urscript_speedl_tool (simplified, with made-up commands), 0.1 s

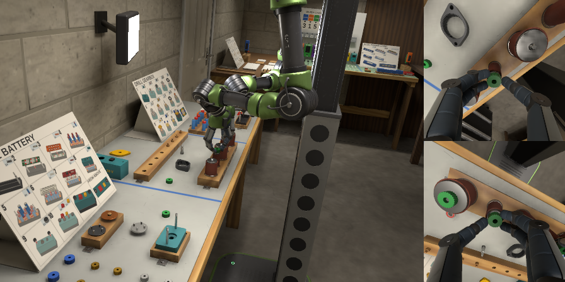R 99 543 1484, 0 100 -1, 31 -1 -95, 19, tips 0 -19 145, 12 18 146, -12 17 145. L 64 544 1328, 0 100 0, 88 0 47, 20, tips 0 20 144, 12 -16 146, -12 -17 146. Base. Camera 648, 3 36 93, 100 -8 0

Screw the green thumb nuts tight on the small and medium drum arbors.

right: speedl(in_tool([0.002, 0.002, -0.005, 0.02, -0.01, -2.07]), a=5)
right: rq_move(209)
right: set_thumb([0.000, 0.000, 0.000])
right: set_index([0.000, 0.000, 0.000])
right: set_middle([0.000, 0.000, 0.000])
left: speedl(in_tool([0.005, -0.001, -0.006, 0.01, 0.01, -2.09]), a=5)
left: rq_move(211)
left: set_thumb([0.000, 0.000, 0.000])
left: set_index([0.000, 0.000, 0.000])
left: set_middle([0.000, 0.000, 0.000])
set_base([0.000, 0.000, 0.00])
